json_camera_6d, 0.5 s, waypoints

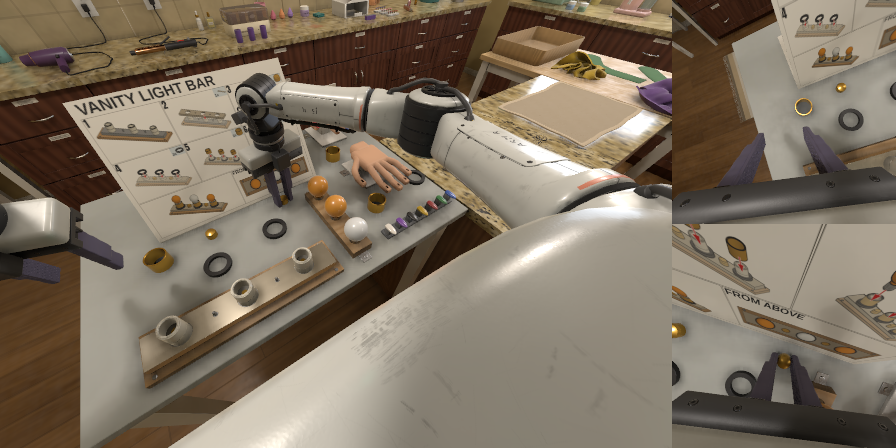R -139 -67 634, 0 62 78, 72 -54 43, 24. L -396 68 378, -24 39 89, 92 -21 33, 70. Base. Head -32 52. Camera 1329, 0 -62 -78
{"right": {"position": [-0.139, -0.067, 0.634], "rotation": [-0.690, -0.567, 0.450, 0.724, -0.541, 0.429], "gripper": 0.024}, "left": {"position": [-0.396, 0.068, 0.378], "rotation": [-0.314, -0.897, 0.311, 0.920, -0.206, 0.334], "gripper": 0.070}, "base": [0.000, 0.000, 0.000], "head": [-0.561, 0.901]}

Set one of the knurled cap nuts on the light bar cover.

{"right": {"position": [-0.138, -0.076, 0.614], "rotation": [-0.729, -0.536, 0.426, 0.684, -0.572, 0.453], "gripper": 0.013}, "left": {"position": [-0.397, 0.068, 0.378], "rotation": [-0.312, -0.898, 0.312, 0.921, -0.204, 0.333], "gripper": 0.070}, "base": [0.000, 0.000, 0.000], "head": [-0.560, 0.901]}
